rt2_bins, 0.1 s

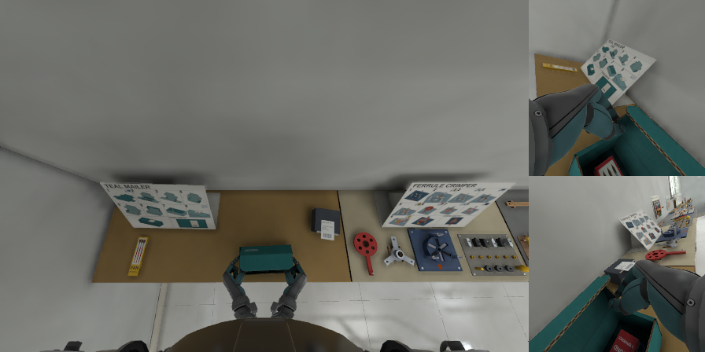R 156 -106 881, 81 24 -53, 32 -94 7, 0, tips 18 42 124, 16 57 126, 7 45 63, -10 43 56. L 156 102 882, 80 -27 -54, -34 -94 -5, 0, tips 18 -40 124, 17 -54 126, 6 -45 63, -10 -43 56. Base. Head 0 69. Camera 216 0 1696, 36 0 -93, 0 -100 0

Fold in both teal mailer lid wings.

0 128 128 121 128 121 128 255 128 128 128 128 128 128 128 128 128 128 128 128 128 128 121 129 121 128 254 127 127 128 128 128 128 128 128 128 128 128 128 128 128 128 128 128
